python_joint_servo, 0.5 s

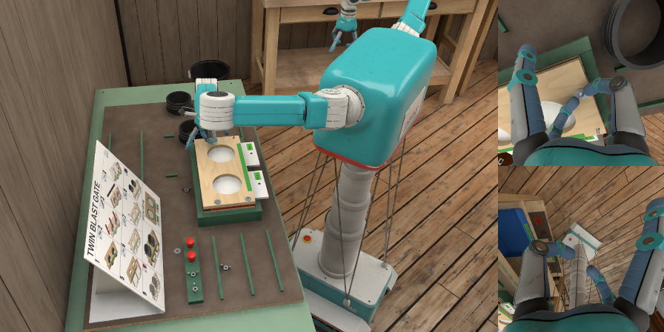R joints 26 107 -19 134 -74 82 51, 288 -399 213, 0 0 -100, -99 11 0, 27, tips 0 -20 111, 96 0 108, 0 21 111, -95 0 110. L joints 81 64 -92 101 -89 69 31, 467 296 85, 2 1 -100, 93 -37 1, 13, tips 0 14 112, 80 0 120, 0 -13 111, -80 0 120. Torso joints 483. Base. Camera -356 1322 1135, 40 -63 -67, -84 -55 2
right.servo_j([0.457, 1.865, -0.337, 2.339, -1.283, 1.439, 0.885])
right.gripper.move(0.027)
right.move_thumb(0.000, -0.020, 0.111)
right.move_index(0.096, 0.000, 0.108)
right.move_middle(0.000, 0.021, 0.111)
right.move_ring(-0.095, 0.000, 0.110)
left.servo_j([1.419, 1.123, -1.600, 1.763, -1.549, 1.205, 0.534])
left.gripper.move(0.013)
left.move_thumb(0.000, 0.014, 0.112)
left.move_index(0.080, 0.000, 0.120)
left.move_middle(0.000, -0.013, 0.111)
left.move_ring(-0.080, 0.000, 0.120)
torso.move(0.483)
base.move(0.000, 0.000, 0.000)

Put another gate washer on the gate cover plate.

right.move_thumb(0.000, -0.021, 0.111)
right.move_index(0.096, 0.000, 0.109)
right.move_middle(0.000, 0.020, 0.111)
right.move_ring(-0.097, 0.000, 0.108)
left.servo_j([1.420, 1.124, -1.599, 1.764, -1.548, 1.207, 0.534])
left.gripper.move(0.027)
left.move_thumb(0.000, 0.021, 0.112)
left.move_index(0.088, 0.000, 0.114)
left.move_middle(0.000, -0.020, 0.111)
left.move_ring(-0.088, 0.000, 0.114)
